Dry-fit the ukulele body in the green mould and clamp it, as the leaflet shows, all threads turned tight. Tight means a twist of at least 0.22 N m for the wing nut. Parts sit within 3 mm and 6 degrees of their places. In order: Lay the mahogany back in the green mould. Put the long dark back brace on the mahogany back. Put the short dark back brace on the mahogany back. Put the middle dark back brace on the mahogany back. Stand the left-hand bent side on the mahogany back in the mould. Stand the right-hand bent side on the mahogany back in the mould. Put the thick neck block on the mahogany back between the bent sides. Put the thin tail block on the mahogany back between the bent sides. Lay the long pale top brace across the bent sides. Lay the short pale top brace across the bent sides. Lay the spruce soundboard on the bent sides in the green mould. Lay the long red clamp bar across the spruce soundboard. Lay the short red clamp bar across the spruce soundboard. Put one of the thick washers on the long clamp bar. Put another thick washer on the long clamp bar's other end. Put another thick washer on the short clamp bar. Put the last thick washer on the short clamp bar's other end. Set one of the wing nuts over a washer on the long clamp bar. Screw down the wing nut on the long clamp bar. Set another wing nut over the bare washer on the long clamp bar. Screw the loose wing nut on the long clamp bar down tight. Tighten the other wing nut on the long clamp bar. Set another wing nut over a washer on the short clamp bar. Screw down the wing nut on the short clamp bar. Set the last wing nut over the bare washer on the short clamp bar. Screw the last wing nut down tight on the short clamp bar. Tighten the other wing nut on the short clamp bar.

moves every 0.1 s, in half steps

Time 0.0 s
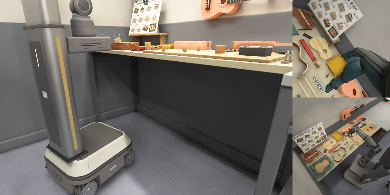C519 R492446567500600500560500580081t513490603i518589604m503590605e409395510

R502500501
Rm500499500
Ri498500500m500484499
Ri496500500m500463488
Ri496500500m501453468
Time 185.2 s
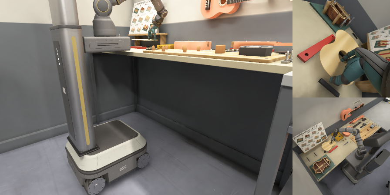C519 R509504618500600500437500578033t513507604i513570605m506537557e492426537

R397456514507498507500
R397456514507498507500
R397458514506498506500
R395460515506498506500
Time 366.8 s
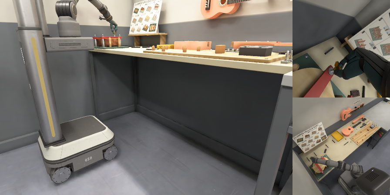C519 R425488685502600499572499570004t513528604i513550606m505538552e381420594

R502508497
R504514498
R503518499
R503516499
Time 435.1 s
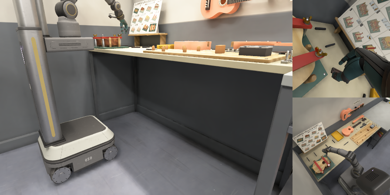C519 R455491646500600499553501585015t513519604i513558605m506536562e401405569

R601524440503468499500t500506499i501494499
R580518451503474499500t501514496i502486496m500500498
R550512468t499499500i499502500m499500500
Rt499495501
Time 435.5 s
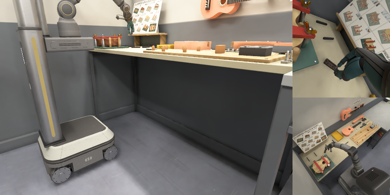C519 R469494638500600500539500592002t514528602i514550603m505536561e414410563

R510502492500496500500i499509502
Rm500500501
hold
hold
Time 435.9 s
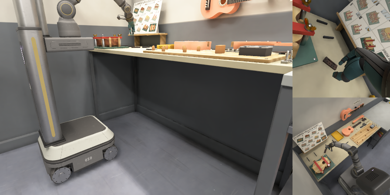C519 R470494637500600500537500593014t512521604i513558605m505536562e415410562

B500498500
B501493500
B503486500
B505479500
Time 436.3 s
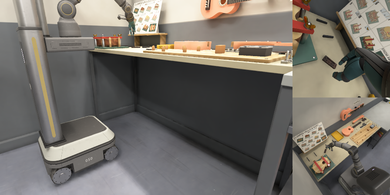C519 R472494635501600500537500593014t512520604i513558605m505536562e417410560

B507472500
B509465500
B510458500
B511452501
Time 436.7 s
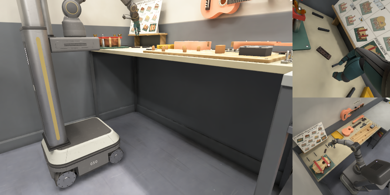C519 R484494626501600500537500593014t512520604i513558605m505536562e429410551

B512447501
B514443500
B515439500
B515435500
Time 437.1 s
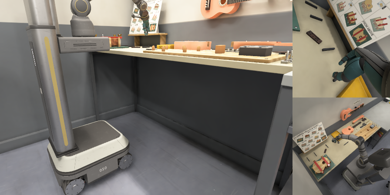C519 R503494611501600500537500593014t512520604i513558605m505536562e448410535

B516432500
B516431501
B517430501
B517429500
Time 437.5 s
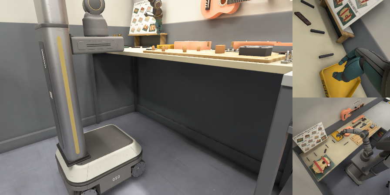C519 R527494592500600500537500593014t512520604i513558605m505536562e472410517

B516430500
B516431500
B516433500
B515436501
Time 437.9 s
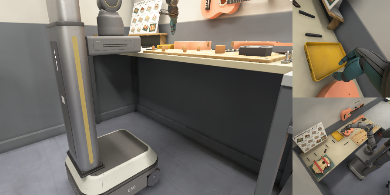C519 R551494573500600500537500593014t512520604i513558605m505536562e496410498

B514440501
B513444500
B512449500
B511454500
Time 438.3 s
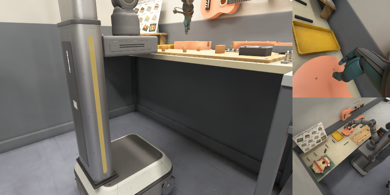C519 R571494557500600500537500593014t512520604i513558605m505536562e516410482

B510460500
B508467500
B506474500
B504480500
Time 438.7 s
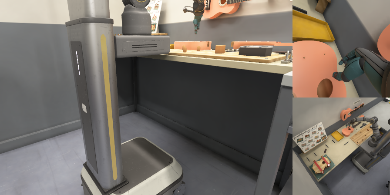C519 R583494548500600500537500593014t512520604i513558605m505536562e528410473

B503487500
hold
hold
hold
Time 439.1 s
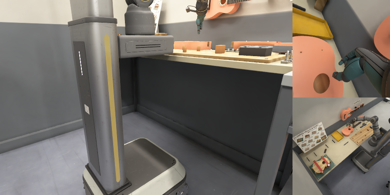C519 R585494546500600500537500593014t512520604i513558605m505536562e530410471

hold
hold
hold
hold
R527506484500494500500
